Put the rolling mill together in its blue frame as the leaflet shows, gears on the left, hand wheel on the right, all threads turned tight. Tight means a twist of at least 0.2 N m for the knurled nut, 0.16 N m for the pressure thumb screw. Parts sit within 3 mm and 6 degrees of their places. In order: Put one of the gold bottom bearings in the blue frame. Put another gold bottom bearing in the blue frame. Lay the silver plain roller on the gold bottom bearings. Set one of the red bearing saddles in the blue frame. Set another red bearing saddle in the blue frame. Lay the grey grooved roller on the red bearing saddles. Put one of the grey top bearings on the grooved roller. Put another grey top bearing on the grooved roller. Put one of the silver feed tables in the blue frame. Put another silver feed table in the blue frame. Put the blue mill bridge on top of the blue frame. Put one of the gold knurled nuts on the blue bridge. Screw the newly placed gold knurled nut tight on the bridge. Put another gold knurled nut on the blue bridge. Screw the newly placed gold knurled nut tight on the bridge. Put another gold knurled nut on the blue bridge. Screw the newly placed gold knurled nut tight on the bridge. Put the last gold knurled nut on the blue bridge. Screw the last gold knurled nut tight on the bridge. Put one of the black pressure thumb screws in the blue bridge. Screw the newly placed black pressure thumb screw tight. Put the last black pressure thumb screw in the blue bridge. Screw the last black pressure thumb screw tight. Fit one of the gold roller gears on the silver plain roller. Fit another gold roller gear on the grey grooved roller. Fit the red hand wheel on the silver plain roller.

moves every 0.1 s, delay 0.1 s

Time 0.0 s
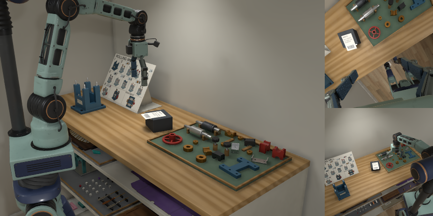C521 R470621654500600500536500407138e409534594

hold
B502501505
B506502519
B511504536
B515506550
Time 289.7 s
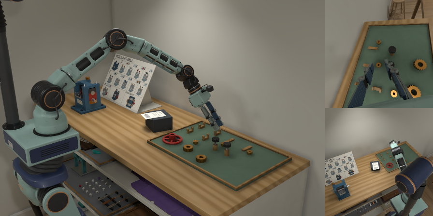C521 R564674648555581479458505409039e450579647

R530506477496495497500
R522504484497496498500
R515502489498497498500
R509501494
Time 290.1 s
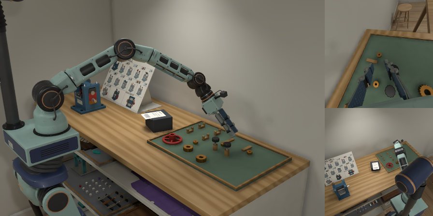C521 R576676639559578478464501407039e456585643

R505501497499499499500
R503501499
hold
hold
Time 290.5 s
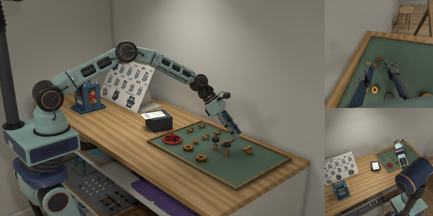C521 R579677637560577478466500406039e458587642

hold
hold
R505506498
R511514496
R518524493
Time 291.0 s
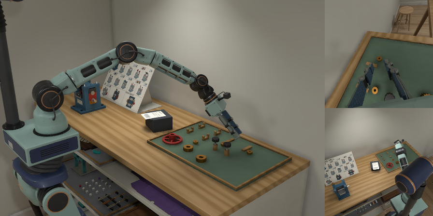C521 R580678637560577478466500406039e460591641

R523529491
R522529491
R519525493500500499500
R514518495
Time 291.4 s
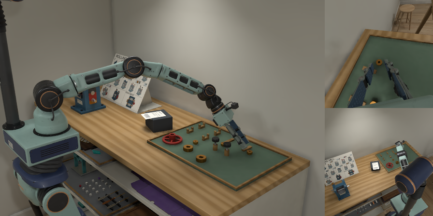C521 R589690633560577478465500406039e467608635

R510512496
R505506499
R502502500
hold
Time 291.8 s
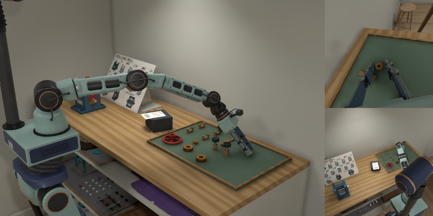C521 R593695632560577478465500406039e468615633

R500499500500500500476
hold
hold
hold
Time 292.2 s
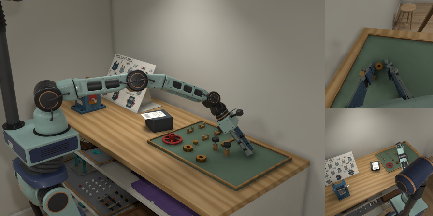C521 R593695632560577478465500406027e468615633

hold
hold
hold
hold
R500492500
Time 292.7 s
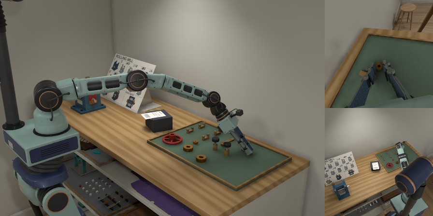C521 R593695632560577478465500406024e468615633

R498483501
R487472508500498501500
R474467516500496502500
R460472526500493503500
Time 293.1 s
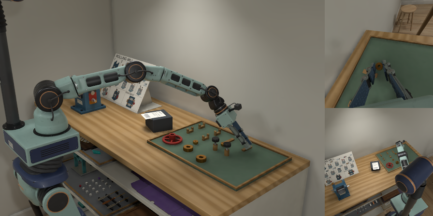C521 R587684635561577480469500405024e464599637

R451483531499492505500
R448489533499492505500
R447490534500491505500e470457511
R447490534500491504500e470461508
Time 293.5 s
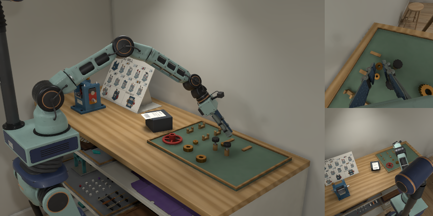C521 R565678650559580488482498402024e450577644

R448490534500491504500
R448490534500491504500
R448490534500491504500
R448490534500491503500
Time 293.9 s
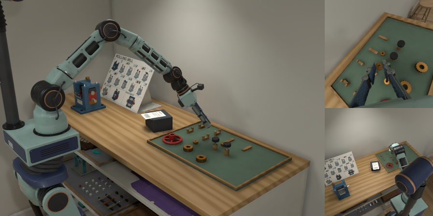C521 R542673664557582496496498400024e436562648

R449490535500491503500
R448490535500491503500
R448490534500491502500
R448490534500491502500
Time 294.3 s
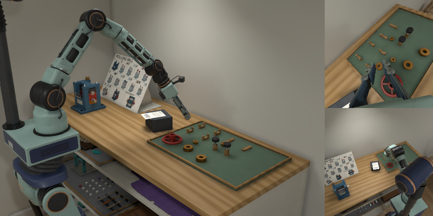C521 R519669680554584505510499401024e420552650

R449490534500491502500
R449489534500491502500
R449489534500491501500
R449490534501490501500
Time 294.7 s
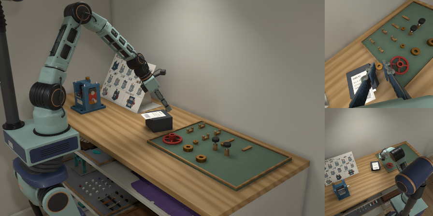C521 R496664694552585512524499403024e406546650

R448490534501490501500
R448490535501490501500
R449490534501491500500e478493493
R448490534501491500500e479494493
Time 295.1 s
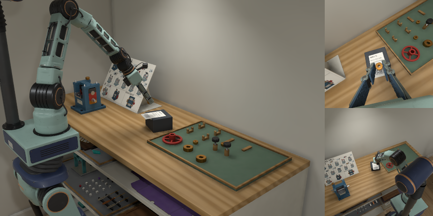C521 R476660708549585520537501407024e396543648

R448489534501491500500
R448489534501490500500
R449490534501490499500
R449490534501491499500
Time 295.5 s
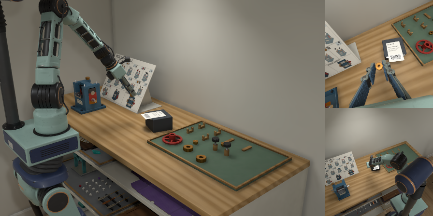C521 R450655724546584529551502414024e384540645

R448490534501491499500
R448489534502490499500
R448490534502490499500
R448490535502490498500
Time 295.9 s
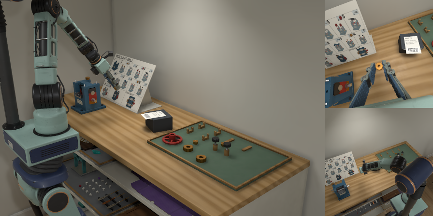C521 R430650737543582536562502421024e379540645

R448490534502491498500
R447489534502491498500
R449490534502490498500
R450490534502491497500
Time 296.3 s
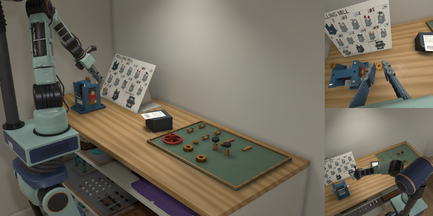C521 R404645754540580545573501432024e370543649

R451491532502491497500
R456495528502492498500
R466501522502494498500
R481509513502496499500
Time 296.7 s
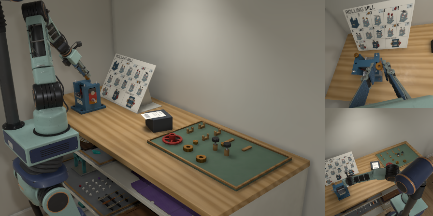C521 R386643765538578550580500440024e365546653

R492513505
R499511501
R500507500
R500503500
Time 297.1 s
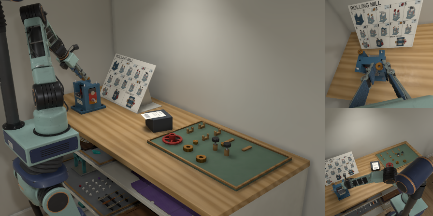C521 R383648768537577552581500442024e361550656

hold
R500500500
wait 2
R500504500
R501508500
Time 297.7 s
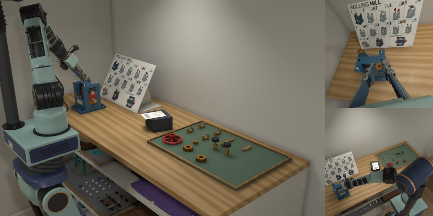C521 R383648768537577553581500442024e361550656

R501510500
R500510500
R500509500
R500508500
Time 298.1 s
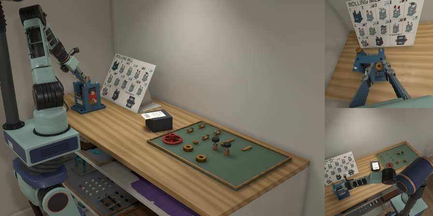C521 R383653768537577553581500442024e359552658

R500507500
R500505500
R500503500
hold
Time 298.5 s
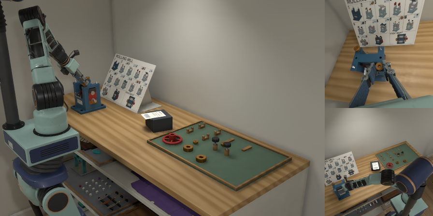C521 R383655768537577553581500442024e358552659

hold
R500502500500500500510
hold
hold
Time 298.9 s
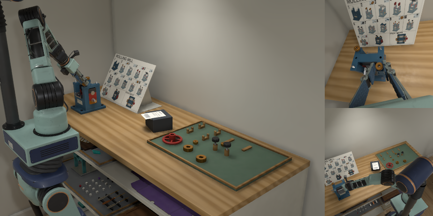C521 R383656768537577553581500442034e358553659

hold
R501499500499500501500
R501498500496500503500
R502499500490500507500
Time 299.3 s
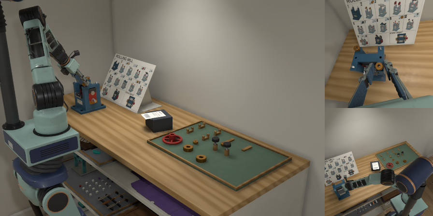C521 R383655768536579550581500442035e361552660

R503500501483500512500
R502500503478500516500
R501501503476500518500
R500501502478500518500
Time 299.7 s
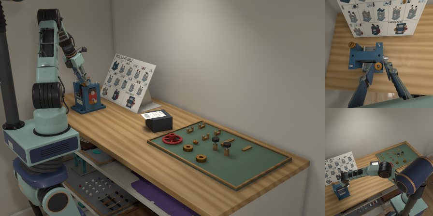C521 R384655769521594528581500442035e375555666

R501501501481500515500
R501501501486499511500
R500502501491499507500
R500501500495500504500
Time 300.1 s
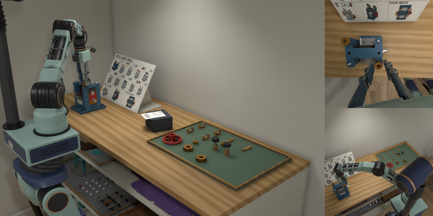C521 R384655769501600502582501442035e387572681

hold
hold
hold
R500501501
R499501501499500499500
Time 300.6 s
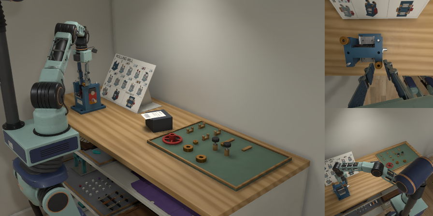C521 R384655769499600501581501442035e387573682

hold
R499500500500497500500
R500500500500478500500
R500500500500457500500
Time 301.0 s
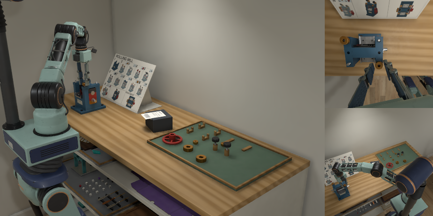C521 R384655769500600500585500448035e387574683

R500501500500448500500
R500500500500446501500
R500500500500447501500
R500500500500446500500
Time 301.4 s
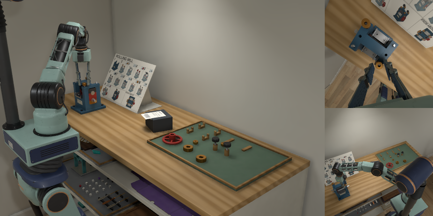C521 R384656769500600500599500512035e390575683

R499500500500447500500
R500500500500446500500
R500500500500446500500
R500500500500446500500
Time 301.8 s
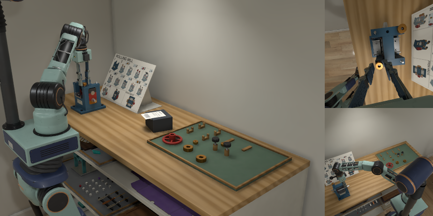C521 R384655769500600500550500587035e394576683

R500500500500447500500
R500500500500446500500
R500500500500446501500
R500500500500446501500
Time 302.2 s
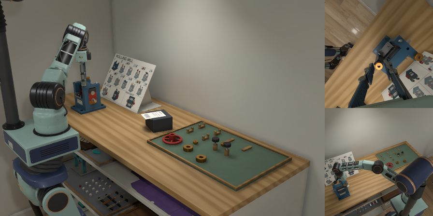C521 R384655769500600500471500596034e397578683

R500501500500446500500
R499501500501450500479
R500500500501469500500
R501499500
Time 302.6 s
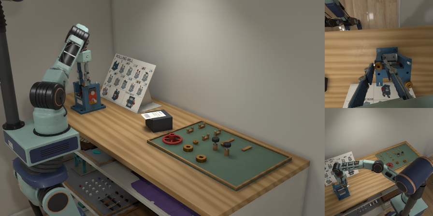C521 R384656769500600500413500550031e400579683

R499499501500499500500
hold
hold
hold
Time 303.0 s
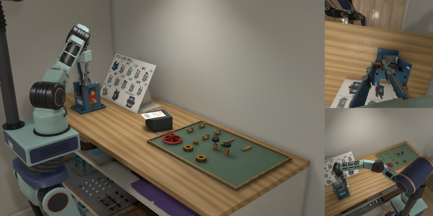C521 R384656769500600500411500546025e400579683

hold
R499499501500524501500
R499499501500547500500
R499499501500554500500
R499499501501555500500
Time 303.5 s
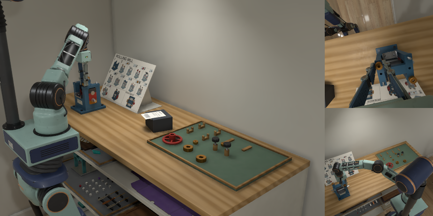C521 R384656769499600500449500586024e398578683

R499499500500556500500
R500499500500555500500
R500499500500555499500
R500499500499555499500
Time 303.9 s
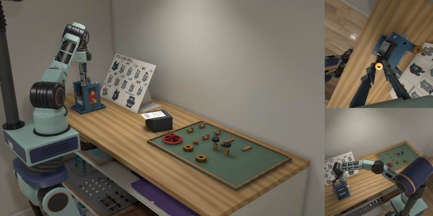C521 R384656770499600500521500598024e395576683

R500499499500555500500
R500499499500555500500
R500499499499555500500
R500499499499554500500
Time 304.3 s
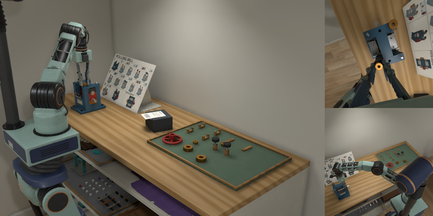C521 R384656770499600500591500541024e391575683

R499499499500555500500e495498500
R499499499500555500500
R499499499499555500500
R499499499499555500500
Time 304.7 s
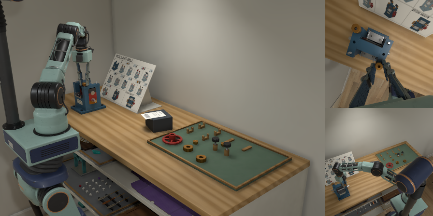C521 R384656770500600501595501469024e389574682

R499499499500555500500
R499499499500555500500
R498499499500555500500
R498499499500555499500
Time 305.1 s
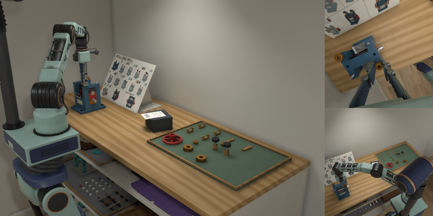C521 R384656770499600500531500405024e384574683

R498499499500555500500
R498499500500555500500
R498499500500555500500
R499499500500555500500
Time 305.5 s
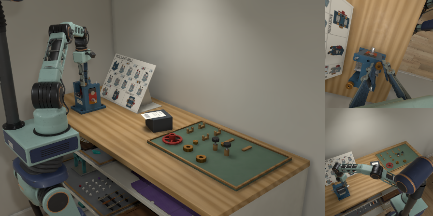C521 R384656769500600500450500414024e380574682

R499499500500555500500
R499499500500551500510
R499499501500532500509
hold
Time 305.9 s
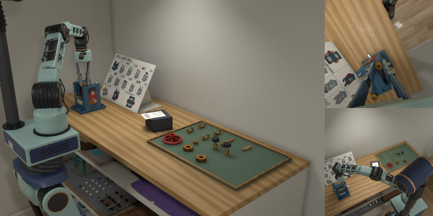C521 R384656769499600500407499463029e377574683

hold
R501500499500496500500
R500500499500477500500
R500500500500456500500
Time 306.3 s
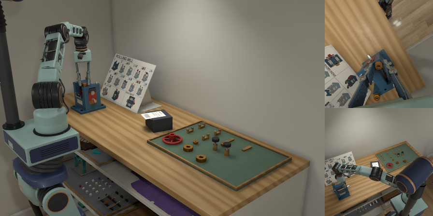C521 R384656769499600500412500453033e377574683

R501500501500447500500
R500500500500445500500
R500500499500445500500
R500500500500444500500
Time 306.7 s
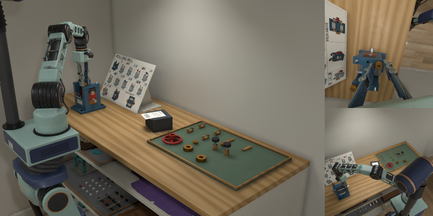C521 R384656769500600500475500403033e381574682

R500500500500445500500
R500500500500445500500
R500500500500446500500
R500500500500445500500
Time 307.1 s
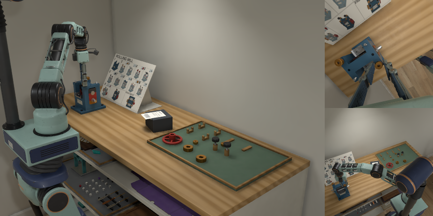C521 R384656769500600501555501417033e385574682

R500501500500445500500
R500500500499445500500
R500500500499445500500
R500500500500446501500
